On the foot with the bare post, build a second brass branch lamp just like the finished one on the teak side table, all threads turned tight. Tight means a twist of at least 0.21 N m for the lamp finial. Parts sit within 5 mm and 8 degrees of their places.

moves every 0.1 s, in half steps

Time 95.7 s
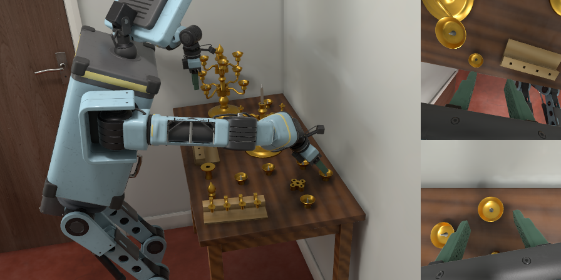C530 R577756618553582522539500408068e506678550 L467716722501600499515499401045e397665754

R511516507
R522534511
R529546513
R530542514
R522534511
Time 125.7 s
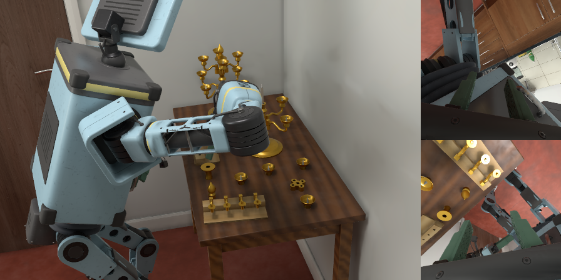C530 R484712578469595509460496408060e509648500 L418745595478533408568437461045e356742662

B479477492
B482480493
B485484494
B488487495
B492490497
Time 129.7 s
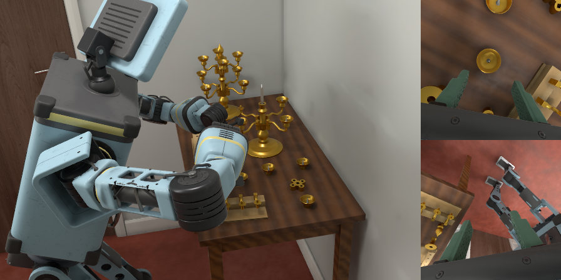C530 R480712521473595516439496421060e483648437 L503751621528596508538496408068e432714668

L521526516514498491500
hold
hold
L499500498
L500504500
L504520502
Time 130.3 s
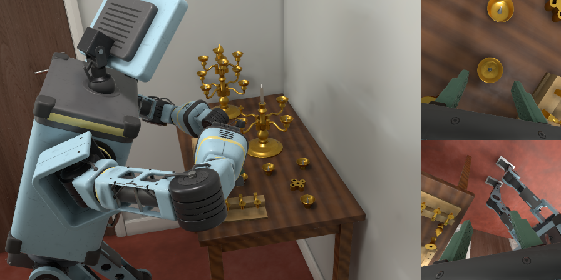C530 R480712521473595516439496421060e483648437 L504753622530595512538499408068e432715667

L508540504
L512550505
L516552507
L512540505
L507526502
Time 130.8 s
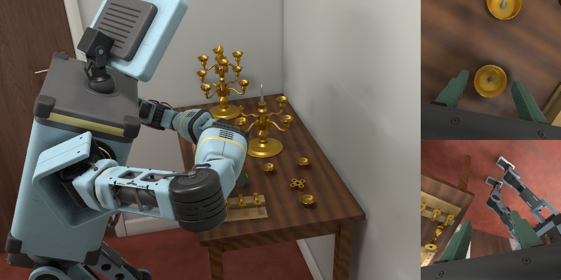C530 R480712521473595516439496421060e483648437 L508764623530595511538499408068e431718665

L504512502500500500500
hold
L500500500
L500500500500500500460
L500500500500500500460
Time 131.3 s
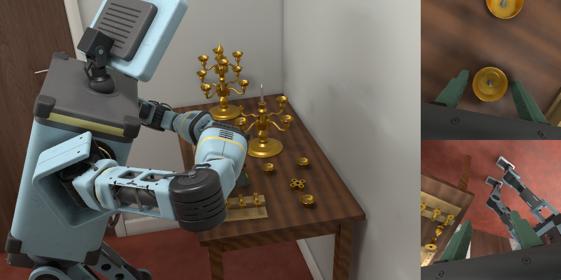C530 R480712521473595516439496421060e483648437 L508766623530595511538499408065e431719664

L500500500500500500460
L500500500500500500460
L500500500500500500490
L500500500500500500490
L500500500500500500490
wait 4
L497476503
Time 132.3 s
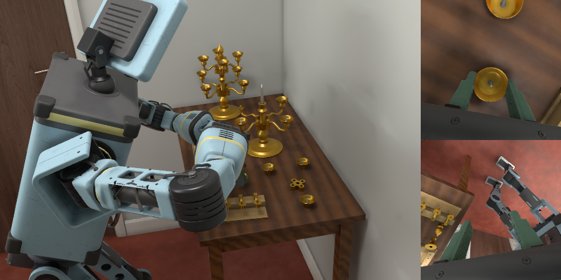C530 R480712521473595516439496421060e483648437 L508766623530595511538499408045e431719664

L494452508500502500500e503476519
L479432531500508500500
L461428553500514500500
L454430572500516500500
L454434582499516498500
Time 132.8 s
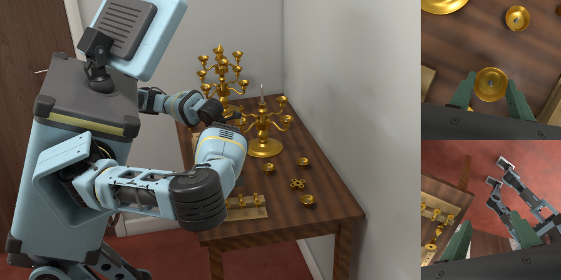C530 R480712521473595516439496421060e483648437 L500748636532594509529499404045e424708676

L458440590499516498500
L463442593500516500500
L472444598500516500500
L481446602500516500500
L493448604499516498500
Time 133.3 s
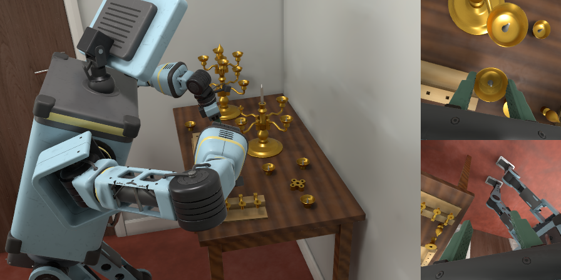C530 R480712521473595516439496421060e483648437 L492733662533594503514499401045e405686690

L504450606499516498500
L519454607500516500500
L532458604502516499500
L545466601502516499500
L556472596500516497500
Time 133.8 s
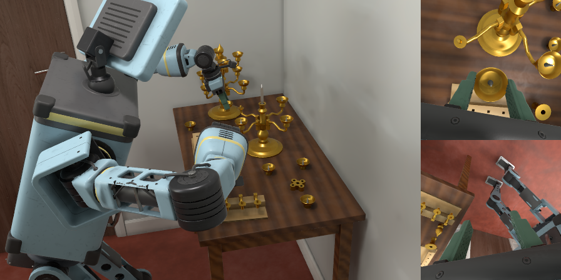C530 R480712521473595516439496421060e483648437 L501722689534594498499498400045e404680691

L568482589499516498500e582534483
L574494576502514499500
L564510548503512500500
L545522523503508500500
L525516508
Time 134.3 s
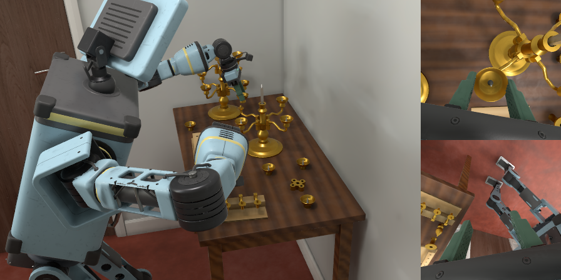C530 R480712521473595516439496421060e483648437 L516723704535594494488498401045e424687686

hold
L500502500
hold
hold
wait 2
L500500503
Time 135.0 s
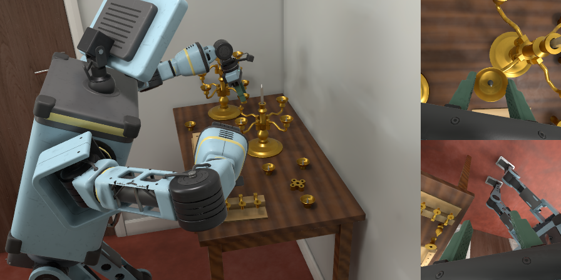C530 R480712521473595516439496421060e483648437 L517723704535594494488498401045e425687685

hold
hold
L502498499
hold
L496502498
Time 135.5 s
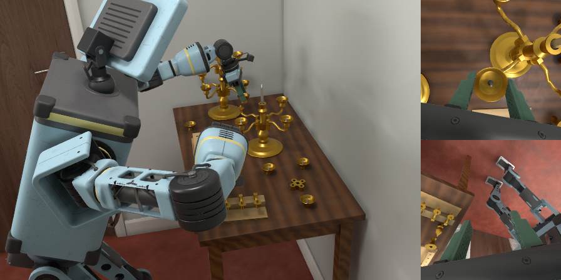C530 R480712521473595516439496421060e483648437 L517723704535594495488498401045e425687685

L487506500
L483508501
L484510503
L490512500
L494510499
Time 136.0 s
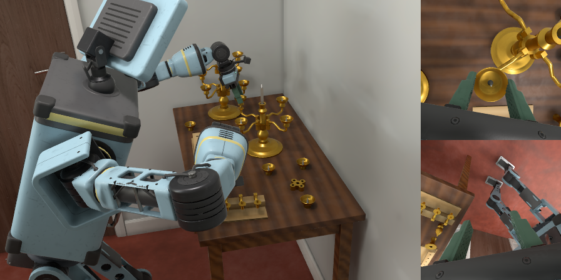C530 R480712521473595516439496421060e483648437 L514725704535594495488498401045e421688686

L499508498
L500508500
hold
hold
L500500500
hold
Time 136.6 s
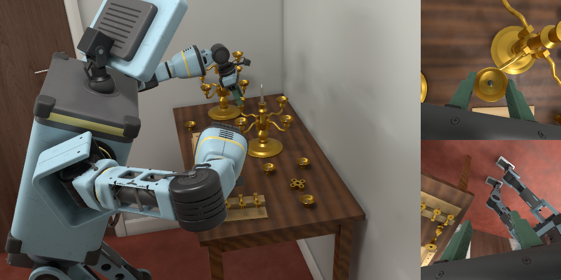C530 R480712521473595516439496421060e483648437 L513727704535594494488498401045e421688686

hold
L502506499
L503514497
hold
hold
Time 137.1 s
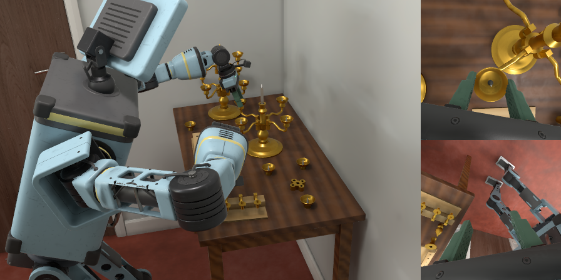C530 R480712521473595516439496421060e483648437 L514729704535594495489499401045e421689686

hold
L500502497500500500514
hold
hold
hold
L496486501
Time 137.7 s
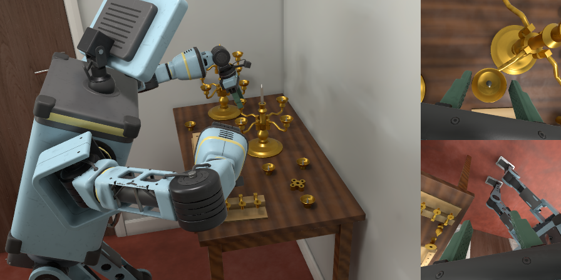C530 R480712521473595516439496421060e483648437 L514729703535594495489499401059e421689686

L487462503
L483438496
L484426484500496500500
L500438453500490500500
L526462416500486500500
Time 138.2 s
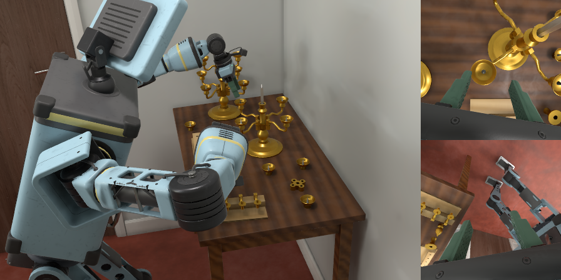C530 R480712521473595516439496421060e483648437 L511715699535594496492499400059e418684688

L546484389500484500521
L552500384500482500500
L552512384500482500500e559522471
L552520384500482500500
L552524387500482500500
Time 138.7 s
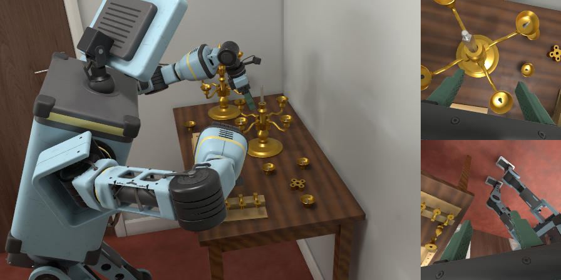C530 R480712521473595516439496421060e483648437 L523715669535594502508499400080e432690681

L553534388500482500500
L554538390500482500500
L551544393500482500500
L549550397500482500500
L551556398500482500500
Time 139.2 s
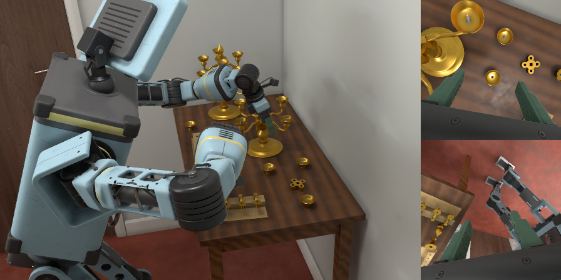C530 R480712521473595516439496421060e483648437 L537725640534594508525499403080e450699665

L550564401502482499500
L547570406502482499500e550522422
L546578412502482499500
L545582423502482499500
L538582440500484500500
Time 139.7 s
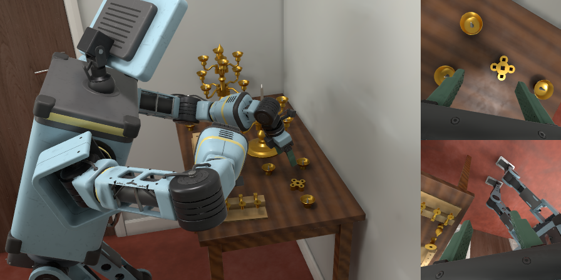C530 R480712521473595516439496421060e483648437 L550745615532594514542499409080e464705642

L527570464499488498500
L518548485
L509524498500498500500
hold
L498500501
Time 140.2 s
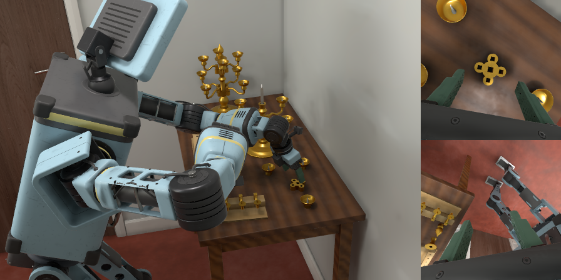C530 R480712521473595516439496421060e483648437 L554755610531594516547499412080e466707633

hold
hold
L507520505
L512538508
L515550508
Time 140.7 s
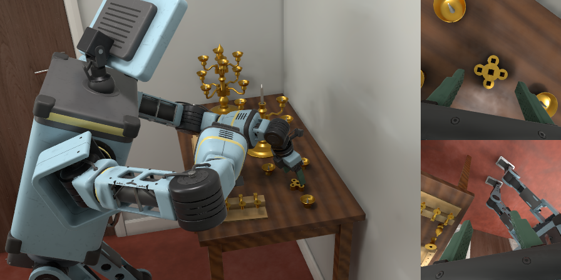C530 R480712521473595516439496421060e483648437 L555759611531594516547499412080e466708631

L516550510500498497500
L512540508
L508526504
L504512502
hold
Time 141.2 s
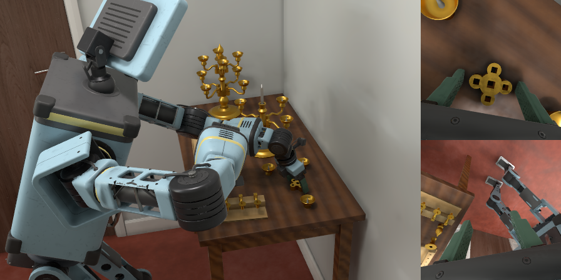C530 R480712521473595516439496421060e483648437 L558768612532593516548499412080e467708626

hold
L500500500500500500460
L500500500500500500460
L500500500500500500460
L500498500500500500460
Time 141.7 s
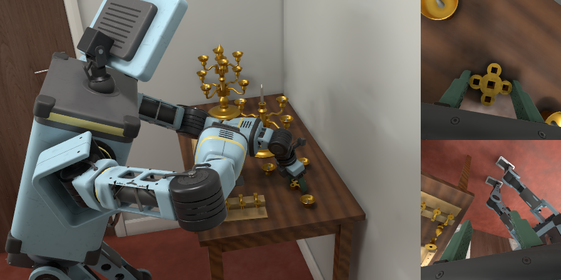C530 R480712521473595516439496421060e483648437 L558768612532593516548499412061e467708626

L500498500500500500490
L500498500500500500490
L500498500500500500490
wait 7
L502498499
hold
hold
hold
L498474501500502500500
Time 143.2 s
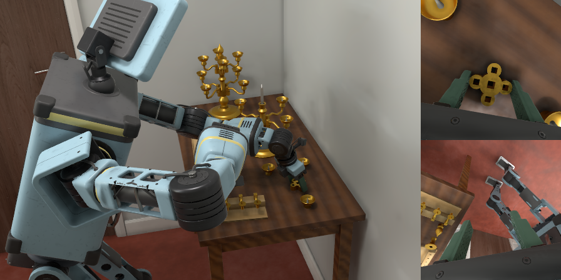C530 R480712521473595516439496421060e483648437 L559768612532593516548499412061e467708626

L497448505500504500500
L492422525500508500500e494482555
L485410544500514500500e489476571
L480402558500516500500
L477404566500516500500
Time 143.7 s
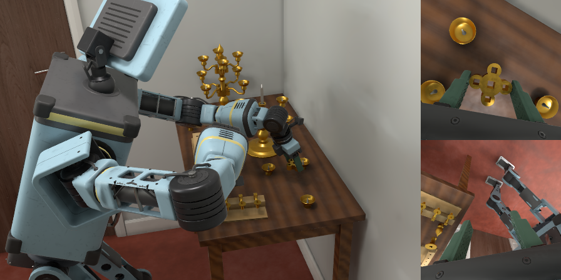C530 R480711521473595516439496421060e483648437 L555748620534593513539499408061e465704641

L475408570500516500500
L475408573500516500500
L475410576498516501500
L471412578500516503500
L473414580500516500500
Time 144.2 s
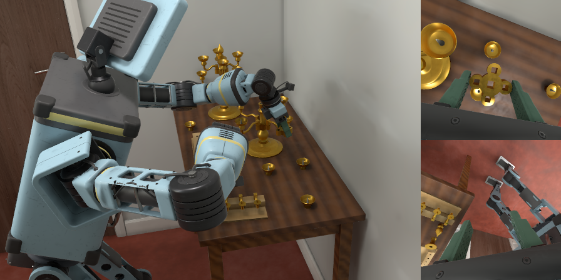C530 R480712521472595516439496421060e483648437 L548724640535593508525499403061e458696658

L473416580500518500500e471456556
L471418581500518500500
L468420584500516500500
L469424585500516500500
L469428588500516500500
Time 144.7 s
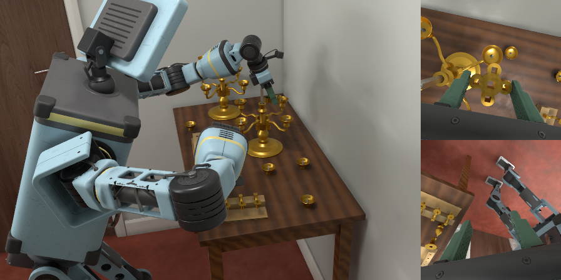C530 R480712521473595516439496421060e483648437 L541703662536593503509499400061e451685671

L468434589500516500500
L468446587500514500500
L475474567500512500500
L483502545502508499500
L492510522
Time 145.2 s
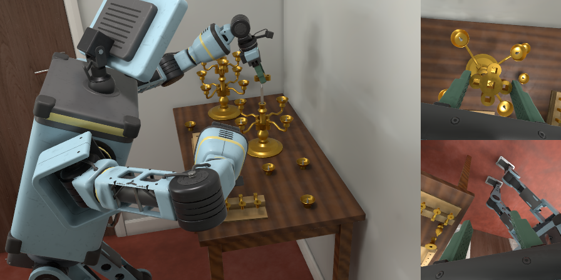C530 R480712521473595516439496421060e483648437 L534693681536593499497500400061e445678677

L498502507
hold
hold
L500512500
L498526501
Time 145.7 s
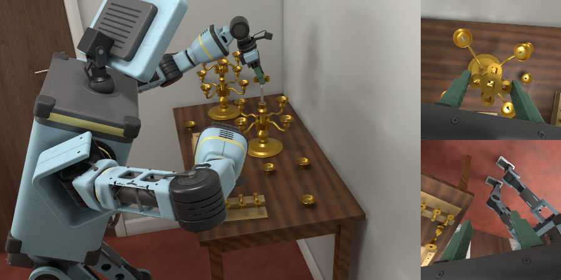C530 R480712521473595516439496421060e483648437 L534696682536593499497500400061e445679677

L498530501
L500524500
L500518500
L500514500
L500508500
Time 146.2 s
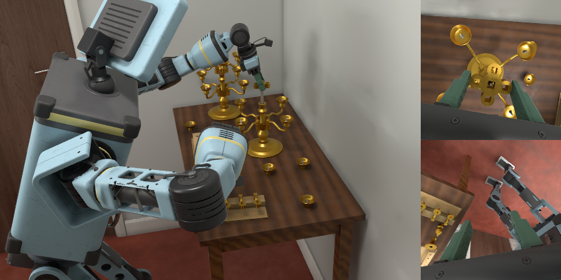C530 R480712521473595516439496421060e483648437 L534702683536593499497500400061e443682677

L499506498
hold
hold
L500500500
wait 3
L500522500
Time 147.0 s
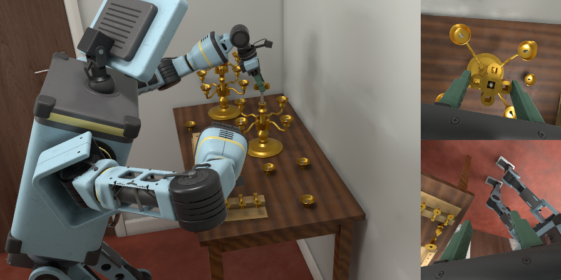C530 R480712521473595516439496421060e483648437 L534702682537593499497500400061e443683678

L500548500e490514503
L500562500
L500558500500500500500
L500546500
L500526500
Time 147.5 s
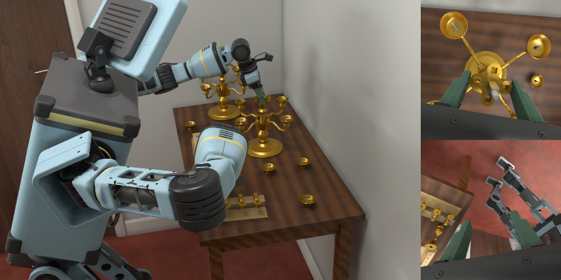C530 R480712521473595516439496421060e483648437 L534716682536593499497500400061e440688678

L500510500
hold
hold
L500500500500500500510
hold
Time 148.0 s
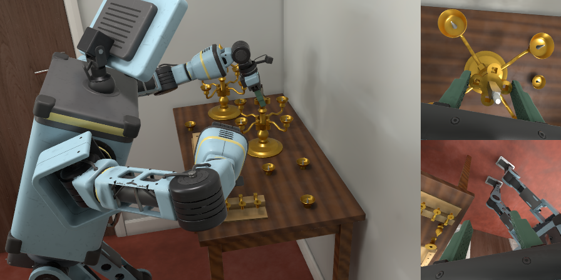C530 R480712521473595516439496421060e483648437 L534718683536593499497500400068e440688678

hold
hold
L494488499
L486466499
L478446495500504500500
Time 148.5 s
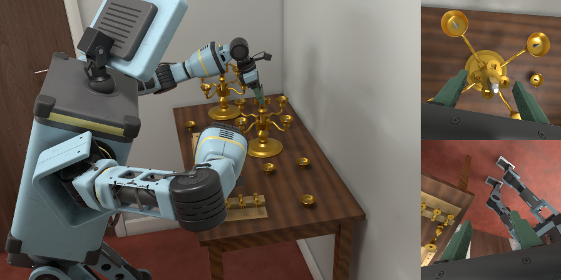C530 R480712521472595516439496421060e483648437 L532713682536593499497500400071e439687679

L471436487500510503500
L468448459501520507500
L466476419500532510500
L466504390502542512500
L468520381503546513500
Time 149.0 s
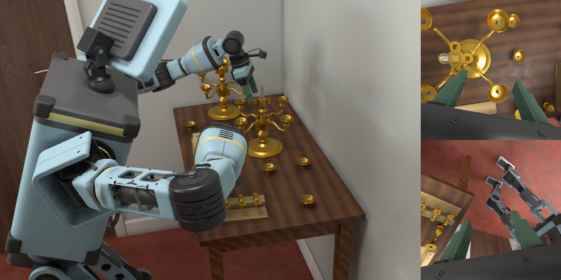C530 R480712521472595516439496421060e483648437 L523706664528596492470501404071e437686680

L471530381504548515460e518514485
L475536383504548515460e523516481
L477540384505546512463
L478544386506546511500e531516474
L478544389508546509500e534506475
